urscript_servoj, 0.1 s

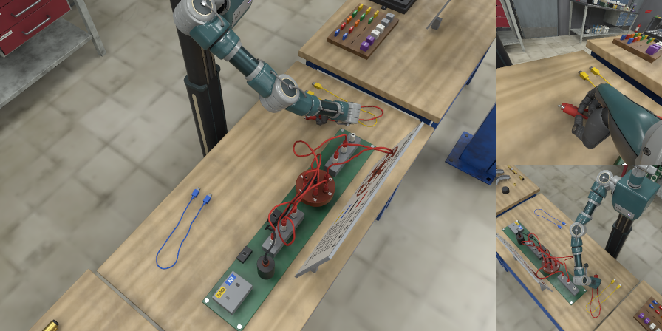R joints 51 1 -99 39 115 -70 -81, 380 79 812, -39 -19 -90, -43 90 -1, 0, tips 18 36 106, 19 54 107, 7 45 63, -10 42 57, -22 41 51. Torso joints 887. Base. Camera 721 -949 2181, -29 44 -85, 87 49 -5
servoj([0.8918, 0.0181, -1.7225, 0.6856, 2.0084, -1.2268, -1.4159])
rq_move(255)
set_thumb([0.018, 0.036, 0.106])
set_index([0.019, 0.054, 0.107])
set_middle([0.007, 0.045, 0.063])
set_ring([-0.010, 0.042, 0.057])
set_little([-0.022, 0.041, 0.051])
set_torso([0.887])
set_base([0.000, 0.000, 0.0000])

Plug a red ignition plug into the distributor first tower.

servoj([0.9403, 0.1150, -1.7111, 0.9089, 1.9926, -1.2127, -1.2912])
set_thumb([0.021, 0.054, 0.095])
set_index([0.023, 0.037, 0.096])
set_ring([-0.010, 0.043, 0.056])
set_little([-0.021, 0.041, 0.052])
set_base([0.000, 0.000, 0.0002])
